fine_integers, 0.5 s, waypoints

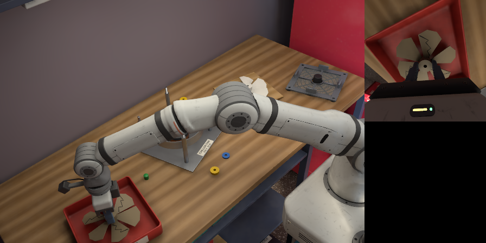R 468 582 57, 0 0 -100, 89 -45 0, 35. Camera -188 773 941, 60 -44 -66, -66 -75 -9
46836,58169,5711,-26741,-16424,23,3478

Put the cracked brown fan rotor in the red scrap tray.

46855,58190,3575,-26727,-16413,-9,2375
